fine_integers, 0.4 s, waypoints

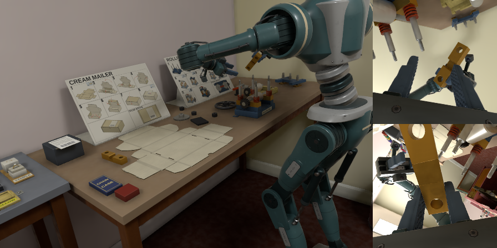R 424 -69 247, -20 91 -38, -62 -41 -67, 28. L 446 78 209, -11 -91 -39, 81 -31 49, 47. Base. Camera -609 1066 471, 79 -51 -34, -57 -81 -10
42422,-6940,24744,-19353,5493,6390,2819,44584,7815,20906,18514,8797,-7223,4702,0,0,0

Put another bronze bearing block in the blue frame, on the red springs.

45609,-4911,27599,-14882,6944,7544,15,48388,2437,23367,15467,8027,-7390,4702,-8,5,0
